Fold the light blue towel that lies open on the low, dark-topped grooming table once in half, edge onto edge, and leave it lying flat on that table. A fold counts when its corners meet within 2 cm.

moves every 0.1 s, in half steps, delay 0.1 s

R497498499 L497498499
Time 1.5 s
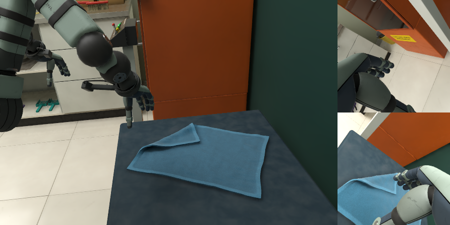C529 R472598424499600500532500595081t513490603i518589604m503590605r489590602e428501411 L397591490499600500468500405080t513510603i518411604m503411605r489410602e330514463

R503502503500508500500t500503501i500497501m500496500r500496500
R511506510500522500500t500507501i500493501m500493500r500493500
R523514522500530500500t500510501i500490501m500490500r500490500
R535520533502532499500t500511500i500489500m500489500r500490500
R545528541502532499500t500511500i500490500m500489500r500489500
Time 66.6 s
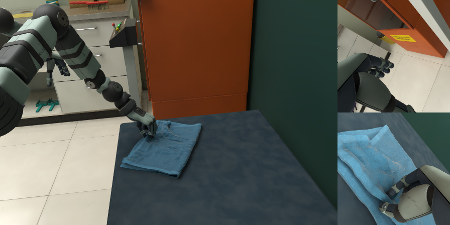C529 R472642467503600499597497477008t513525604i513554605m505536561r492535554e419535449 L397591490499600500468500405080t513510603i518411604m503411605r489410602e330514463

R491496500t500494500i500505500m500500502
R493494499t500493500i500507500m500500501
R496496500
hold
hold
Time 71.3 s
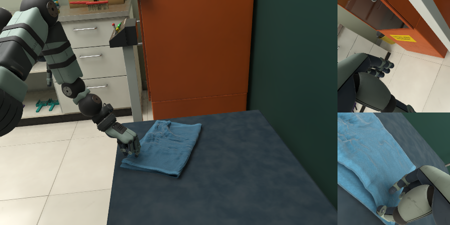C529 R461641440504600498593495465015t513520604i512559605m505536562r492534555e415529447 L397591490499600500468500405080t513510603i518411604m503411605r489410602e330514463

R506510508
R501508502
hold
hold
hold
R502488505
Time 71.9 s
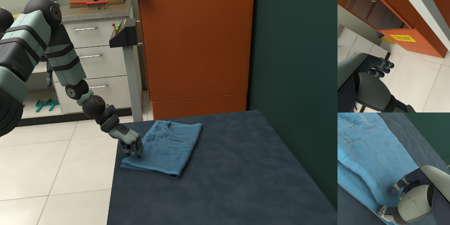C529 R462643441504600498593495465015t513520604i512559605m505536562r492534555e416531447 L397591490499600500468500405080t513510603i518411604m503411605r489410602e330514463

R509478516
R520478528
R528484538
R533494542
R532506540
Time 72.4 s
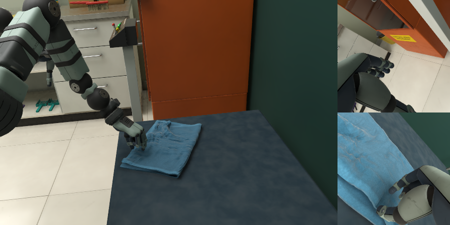C529 R467639448504600498593495464015t513520604i512559605m505536562r492534555e417529446 L397591490499600500468500405080t513510603i518411604m503411605r489410602e330514463

R523516527
R510522508
R498514492
R489504481
R483498473
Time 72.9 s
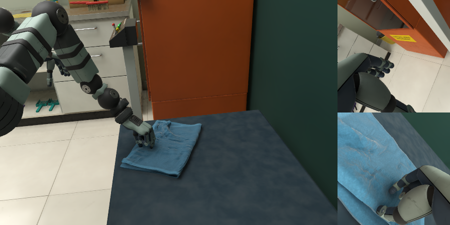C529 R471643452504600498593495464015t513520604i512559605m505536562r492534555e419533448 L397591490499600500468500405080t513510603i518411604m503411605r489410602e330514463

R483498473
R485500472
R485500472
R484500470
R484500470i500499500
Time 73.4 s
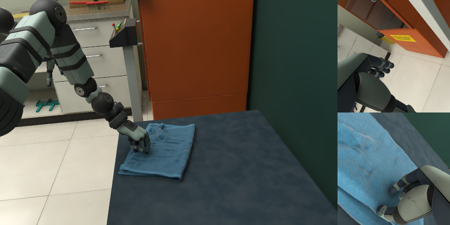C529 R467643445504600498593495465015t513520604i512559605m505536562r492534555e419531447 L397591490499600500468500405080t513510603i518411604m503411605r489410602e330514463

R485498472
R485498472
R483500473t499499500
R483500473
R485500472
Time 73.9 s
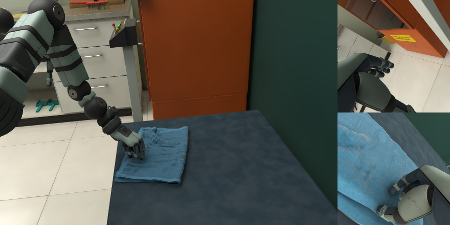C529 R463643437505600498593495465015t513520604i512559605m505536562r492534555e418531447 L397591490499600500468500405080t513510603i518411604m503411605r489410602e330514463

R485500472
R485500472
R487498475
R491498484
hold
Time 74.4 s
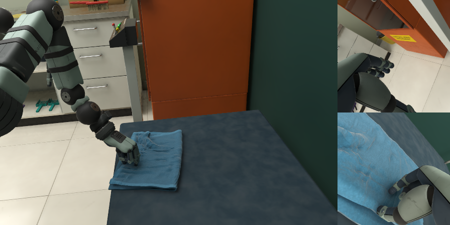C529 R460643430504600498593495465015t512520604i512558605m505536562r492534555e417531447 L397591490499600500468500405080t513510603i518411604m503411605r489410602e330514463

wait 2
Ri501500500
hold
R500502500
Ri499500500
hold
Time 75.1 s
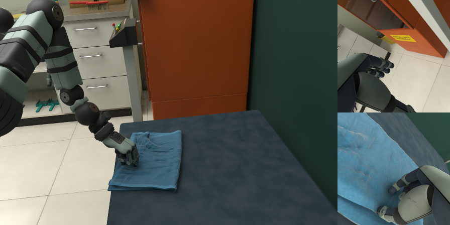C529 R460643430504600498593495465015t512520604i513558605m505536562r492534555e417531447 L397591490499600500468500405080t513510603i518411604m503411605r489410602e330514463

Rt501500500
hold
R499498498
R501484502t501500501
R506468508
R516460521
R524460533
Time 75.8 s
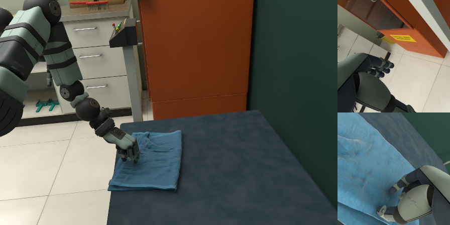C529 R462638433505600498593495465015t513520605i512559605m505536562r492534555e417526444 L397591490499600500468500405080t513510603i518411604m503411605r489410602e330514463

R526470537t500500499
R524482533
R515492518
hold
R497498499
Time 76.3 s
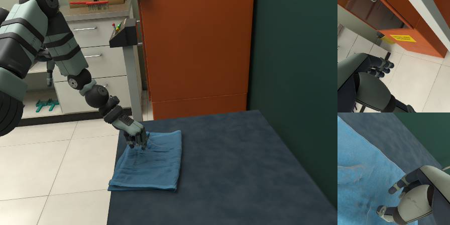C529 R467634439504600498593495465015t513520604i512559605m505536562r492534555e418522442 L397591490499600500468500405080t513510603i518411604m503411605r489410602e330514463

hold
hold
hold
R512500501500498500500t500496500i500504500
R528500503500494500500
R543504502501494502500
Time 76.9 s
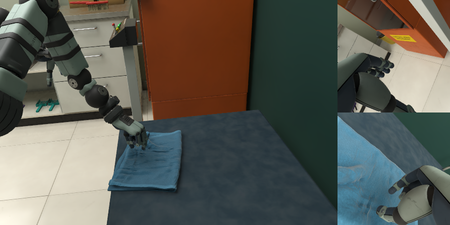C529 R468634439504600498594495466018t513518604i513560605m505536562r492534555e419523442 L397591490499600500468500405080t513510603i518411604m503411605r489410602e330514463

R553506505502494504500
R555510506501494502500
R555514506501492502500
R551522505501492502500
R544530504501494502500
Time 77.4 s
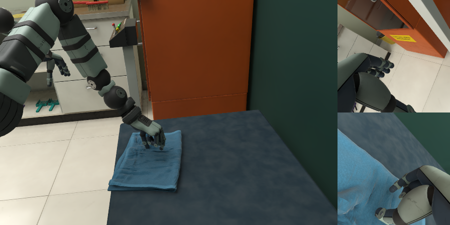C529 R483637441502600499596498472021t513516604i513562605m505536562r492534555e431527440 L397591490499600500468500405080t513510603i518411604m503411605r489410602e330514463

R528530503503494501500
R515526500503494501500
R514514502
R523504507
R532502512
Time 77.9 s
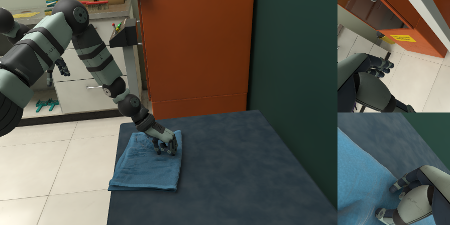C529 R490644442501600500597500476021t513515604i513562605m505536562r492534555e437533440 L396591490499600500468500405080t513510603i518411604m503411605r489410602e330514463

R539500513
R542500514
R543500513t500501501i500501501
R542500514i500502501
R542500514
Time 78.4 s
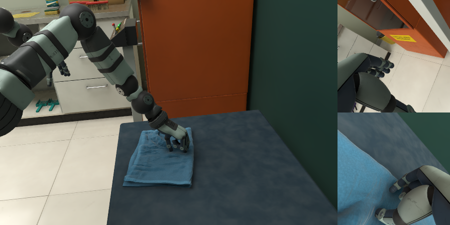C529 R501644446500600500597500476021t512515605i513562605m505536562r492534555e441536439 L397591490499600500468500405080t513510603i518411604m503411605r489410602e330514463

R542500514i500502500
R541500512t501501500
R536500512
R528502509500500500500
R513500505
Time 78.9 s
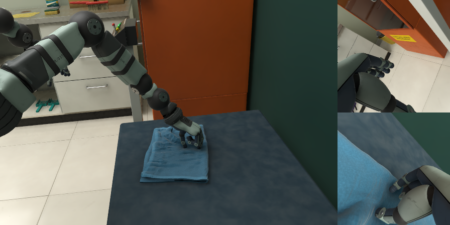C529 R512644450500600500597500476020t512516605i513563606m505536562r492534555e446541438 L397591490499600500468500405080t513510603i518411604m503411605r489410602e330514463

R503500501t501500499
hold
hold
R497478499t500502500i500499500
R497456499t500505500i500495499
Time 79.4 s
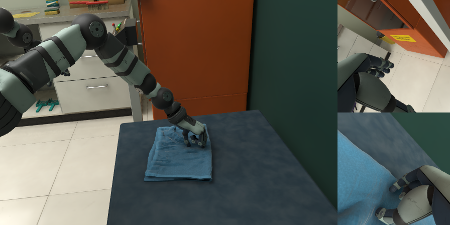C529 R513641450500600500597500476020t513517604i513563606m505536562r492534555e446540438 L397591490499600500468500405080t513510603i518411604m503411605r489410602e330514463

R497446499t501509499i501490498m500500498r500500498
R495448498t501513498i502486497m500500497
R497466499t500497501i500502501m500500501r500500501
Rt499494501m500500502
hold
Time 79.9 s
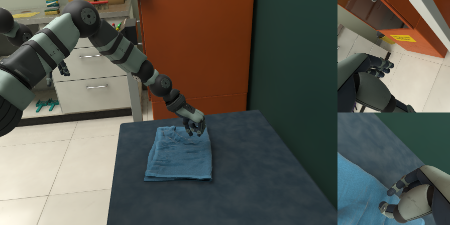C529 R513633450500600500597500476012t513522604i513557605m505536562r492534555e444533435 L397591490499600500468500405080t513510603i518411604m503411605r489410602e330514463

hold
R497498503500484500500t500501500i499499500
R497496508500470500500t500501500e497496499
R499496512500464500500
R500496515499462498500
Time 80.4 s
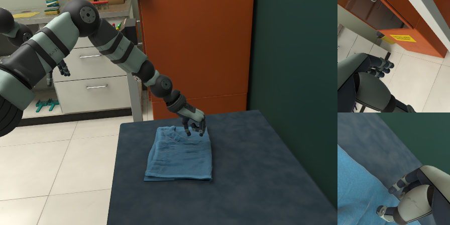C529 R513633452500600500600500494015t513520604i512559606m505536562r492534556e443532435 L397591490499600500468500405080t513510603i518411604m503411605r489410602e330514463

R500496520500462500500
R499496522500464500500
R500496524502464499500
R501496526502464499500
R501498526500464500500
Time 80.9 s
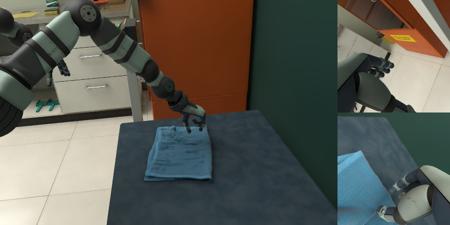C529 R514632459500600500595500531015t513520604i512559606m505536562r492534556e446531433 L397591490499600500468500405080t513510603i518411604m503411605r489410602e330514463

R501498526500464500500
R501498526500462500500
R501496526499462498500
R501498526499464498500
R499498527500464500500
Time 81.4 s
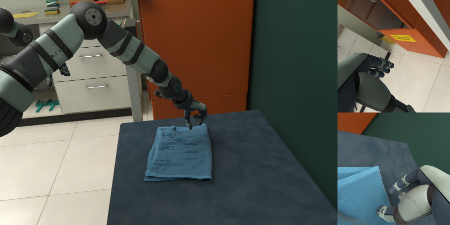C529 R515632466500600500581500559015t513520604i512559606m505536562r492534556e450534431 L397591490499600500468500405080t513510603i518411604m503411605r489410602e330514463

R499498527500464500500
R501498526500464500500
R501498526502464499500
R500500524500464500500
R500502524500464500500
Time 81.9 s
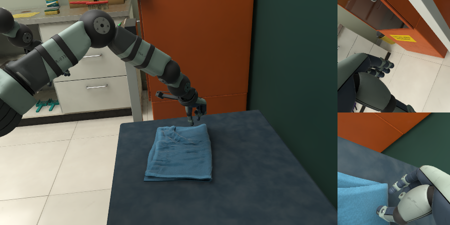C529 R515633473500600500556500583015t513520604i512559606m505536562r492534556e455540428 L397591490499600500468500405080t513510603i518411604m503411605r489410602e330514463

R498504525500464500500
R500504520500464500500
R499504516503464501500
R498504510503464501500
R499504503500466500500
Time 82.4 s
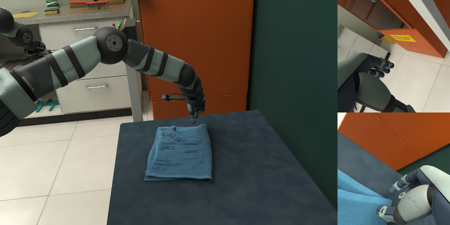C529 R515634479500600500525500597015t513520604i512559606m505536562r492534556e462550425 L397591490499600500468500405080t513510603i518411604m503411605r489410602e330514463

R497502499499478498500
hold
hold
hold
hold
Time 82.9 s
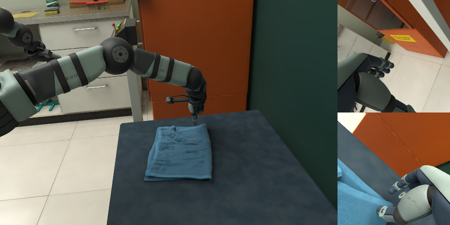C529 R516635479500600500515500599015t513520604i512559606m505536562r492534556e464554423 L397591490499600500468500405080t513510603i518411604m503411605r489410602e330514463

hold
R497496499
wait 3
R498506501500494500500
R503514501500490500500
R506522499500488500500
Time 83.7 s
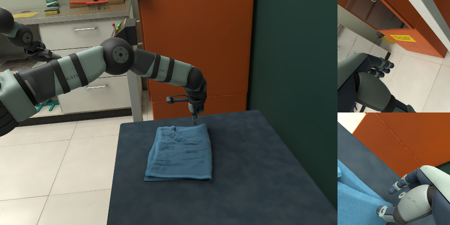C529 R516636479500600500513500599015t513520604i512559606m505536562r492534556e465558422 L397591490499600500468500405080t513510603i518411604m503411605r489410602e330514463

R505526502500486500500
R499526503500486500500
R499518498502490499500
R500506496502494499500
hold
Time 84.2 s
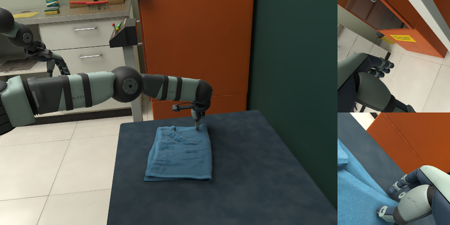C529 R518643480500600500502500600015t513520604i512559606m505536562r492534556e468573416 L397591490499600500468500405080t513510603i518411604m503411605r489410602e330514463

hold
hold
hold
hold
R492496497
Re496504502
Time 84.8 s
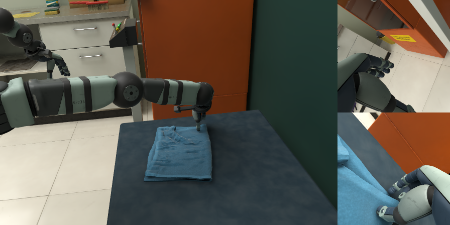C529 R518643479500600500501500600015t513520604i512559606m505536562r492534556e468573416 L397591490499600500468500405080t513510603i518411604m503411605r489410602e330514463

hold
hold
hold
hold
R497498497t500501500i500499500
R501500497t500502500i500497500
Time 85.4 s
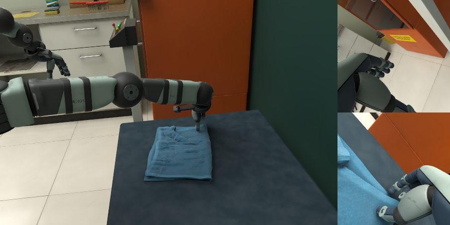C529 R517643480500600500501500600015t513520604i512559606m505536562r492534556e468574416 L397591490499600500468500405080t513510603i518411604m503411605r489410602e330514463

R500500496t500501500
R497498493t500505499i501493498m500500499r500500499
R494496492t500501500i500497500m500501500
R494496492t500504500i501495500
R496498491i500497501m500500501
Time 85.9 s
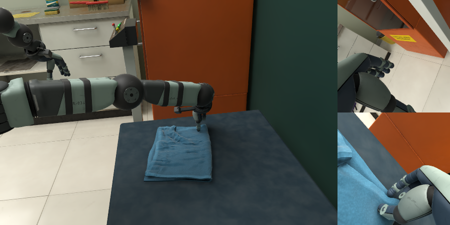C529 R518643478500600500501500600009t513523604i513553605m505537562r492534555e468575415 L397591490499600500468500405080t513510603i518411604m503411605r489410602e330514463

R496498491t500504500i501495500r500500501
R494496492t500504500i501494500
R495496494t500504500i501494500
Rt500504500i500494499
R496498495t499504500i500493499
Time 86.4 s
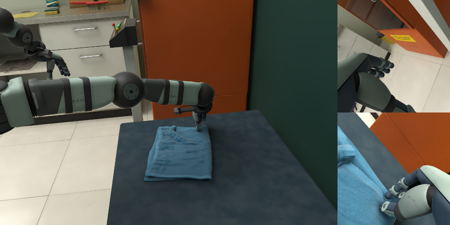C529 R518643477500600500501500600000t513529604i514546606m505537563r492534556e468574415 L397591490499600500468500405080t513510603i518411604m503411605r489410602e330514463

R499490498t500504500
R503484503t500505500i501496499
R508484507499500498500t500505500i501495499
R510488508t500505500e497526497
R504492505500500500500t500506500
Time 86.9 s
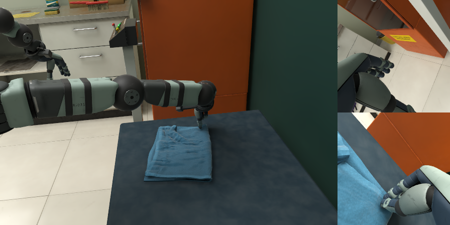C529 R520641479501600500501500600000t512532605i515541605m505537563r492534556e468577415 L397591490499600500468500405080t513510603i518411604m503411605r489410602e330514463

R499494498t500508499
hold
Rt501504498i500501500
hold
hold
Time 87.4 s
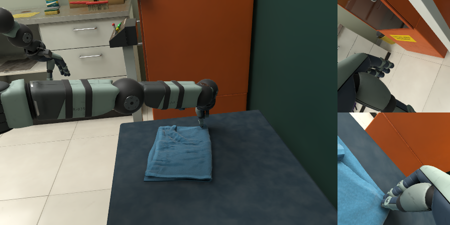C529 R521640479500600500501500600000t512533605i515542605m505537563r492534556e468577414 L397591490499600500468500405080t513510603i518411604m503411605r489410602e330514463

hold
Rt500505499
Ri500499500m500500499
Rr500500499
Rt501504499i500501500
Rt501506498i500497499
Rm500500499r500500499
Rt500505498i500498499
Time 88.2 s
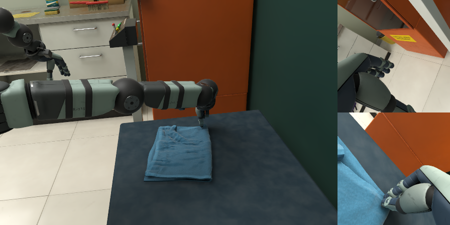C529 R521640479500600500501500600000t512534605i514542605m505537561r492534554e468577414 L397591490499600500468500405080t513510603i518411604m503411605r489410602e330514463

Rt501505498i501498499m500500499r500500499
Rm500500499r500500499
Rt501504499i501500500
Rt501503499i500501500r500500501
Rm500500501
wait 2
Rt501504499
Rt500505499
hold
Rt500504499
Ri500501500
Rt501503499i500502500
hold
Ri500501500
hold
Rt500504499e501490502
Re503478501
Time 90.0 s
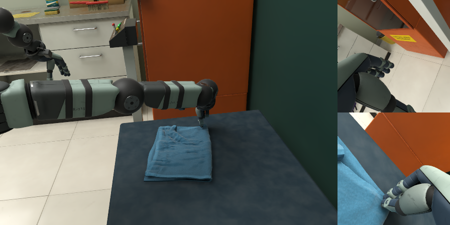C529 R521640479500600500501500600000t512533605i515542605m505537562r492534555e468577415 L397591490499600500468500405080t513510603i518411604m503411605r489410602e330514463

R493496499500506500500t500502499i500502500e502464505
R492494502500518500500t500491501i498513503e499440516
R494490501500530500500t500477500i498527502m500500501
R494484496502536499500t501472499i498532500
R491482495502538499500i499523498
